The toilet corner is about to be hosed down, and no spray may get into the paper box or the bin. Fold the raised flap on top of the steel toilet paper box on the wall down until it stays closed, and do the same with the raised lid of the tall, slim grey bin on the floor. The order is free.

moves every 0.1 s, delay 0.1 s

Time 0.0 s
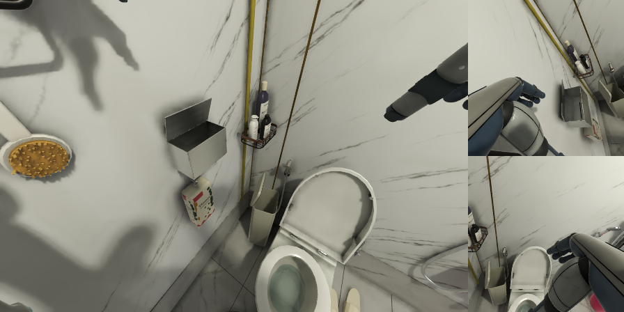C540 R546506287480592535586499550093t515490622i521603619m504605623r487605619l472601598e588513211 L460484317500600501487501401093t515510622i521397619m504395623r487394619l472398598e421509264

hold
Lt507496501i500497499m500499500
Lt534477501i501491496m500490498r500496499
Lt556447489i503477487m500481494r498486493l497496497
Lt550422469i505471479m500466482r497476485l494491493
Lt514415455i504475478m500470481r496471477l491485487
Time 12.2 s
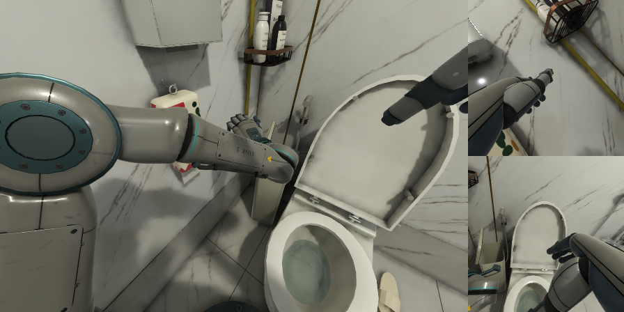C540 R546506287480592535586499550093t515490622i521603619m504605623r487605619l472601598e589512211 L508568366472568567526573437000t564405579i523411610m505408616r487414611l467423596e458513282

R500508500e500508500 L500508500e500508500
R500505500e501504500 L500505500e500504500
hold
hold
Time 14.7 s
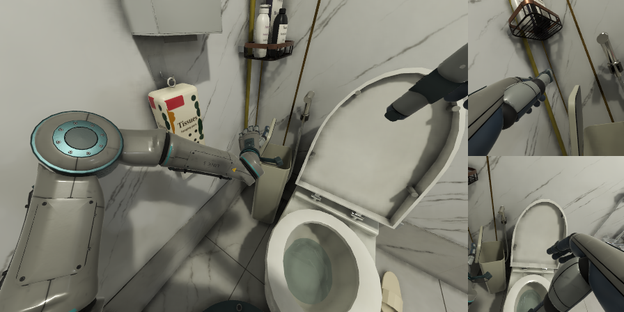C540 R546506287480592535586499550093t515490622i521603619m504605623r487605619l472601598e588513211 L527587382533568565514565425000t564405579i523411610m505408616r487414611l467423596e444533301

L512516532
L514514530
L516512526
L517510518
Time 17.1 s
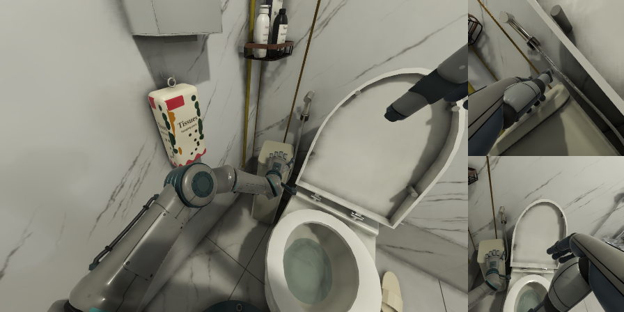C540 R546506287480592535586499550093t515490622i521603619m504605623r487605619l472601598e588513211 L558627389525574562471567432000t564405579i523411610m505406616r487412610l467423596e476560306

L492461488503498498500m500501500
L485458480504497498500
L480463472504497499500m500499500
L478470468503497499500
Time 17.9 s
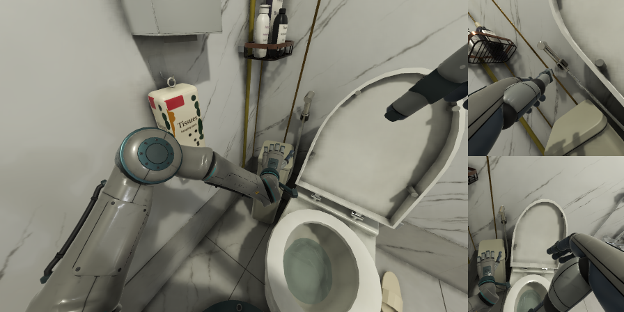C540 R546506287480592535586499550093t515490622i521603619m504605623r487605619l472601598e588513211 L545604371524567570478574436000t564405579i523411610m504407616r487413611l467423596e461538302

hold
hold
hold
hold
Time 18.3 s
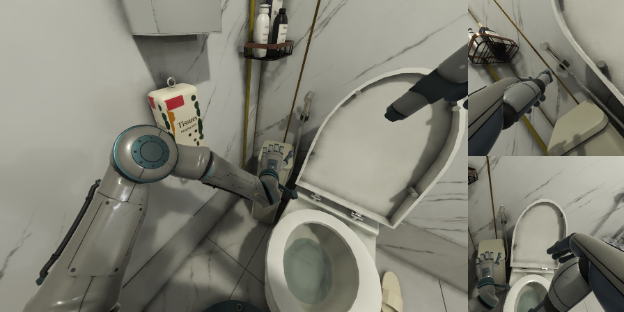C540 R546506287480592535586499550093t515490622i521603619m504605623r487605619l472601598e588513211 L545603371524567570479574436000t564405579i523411610m504407616r487413611l467423596e461538302

hold
hold
hold
hold
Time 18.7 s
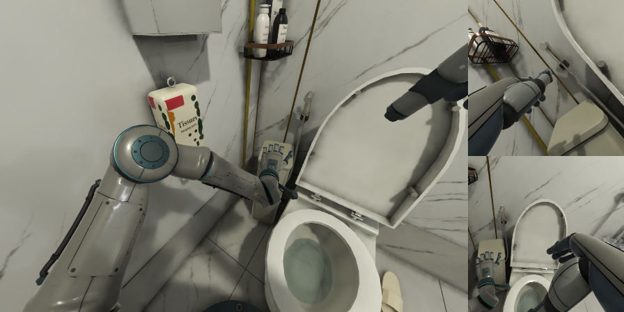C540 R546506287480592535586499550093t515490622i521603619m504605623r487605619l472601598e588513211 L545603371524567570479574436000t564405579i523411610m504407616r487413611l467423596e461538302

hold
hold
hold
hold
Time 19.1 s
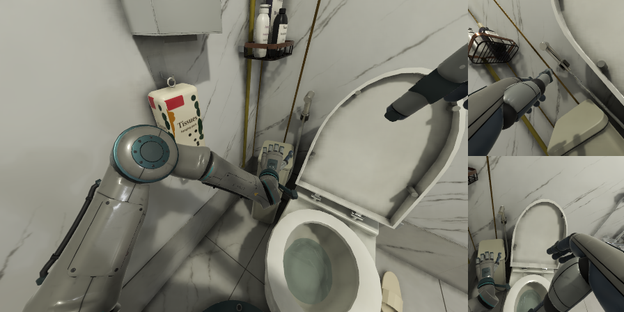C540 R546506287480592535586499550093t515490622i521603619m504605623r487605619l472601598e588513211 L545603371524567570479574436000t564405579i523411610m504407616r487413611l467423596e461538302

done
